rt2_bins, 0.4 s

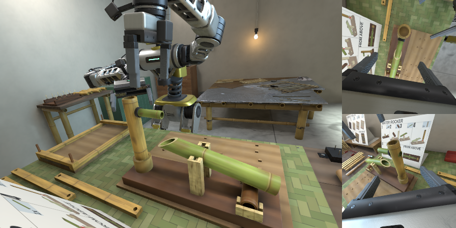R 510 180 220, 67 62 -41, 68 -73 0, 110. L 572 324 312, 5 -14 -99, -100 -6 -4, 110. Base. Camera 873 560 358, -79 -51 -35, -50 86 -12

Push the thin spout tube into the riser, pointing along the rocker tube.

1 128 128 128 128 128 128 0 128 128 128 128 128 128 0 128 128 128
